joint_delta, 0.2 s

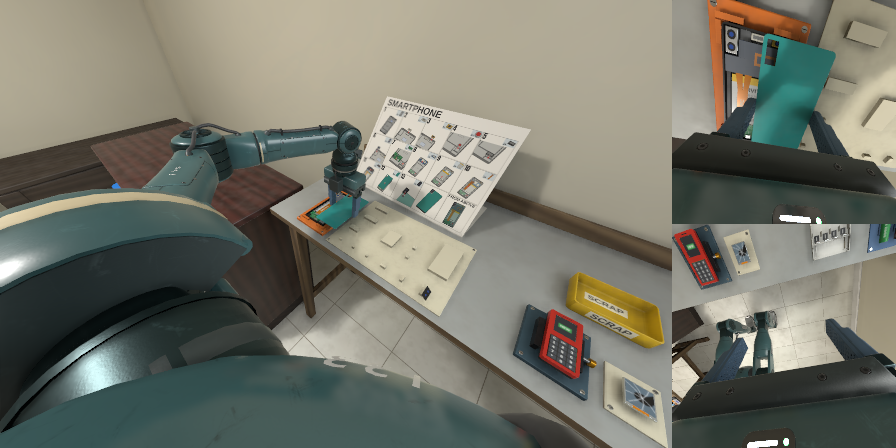R joints 113 77 -81 119 -69 114 -133, 330 -340 259, 0 0 -100, 0 -100 0, 110. L joints 78 61 -83 85 85 -86 24, 497 391 41, 0 0 -100, 1 -100 0, 75. Torso joints 350. Base. Camera 91 55 459, 54 49 -68, 67 -74 0

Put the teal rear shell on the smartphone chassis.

R500500500500500500499500 L493516506458502505442498 B500500500
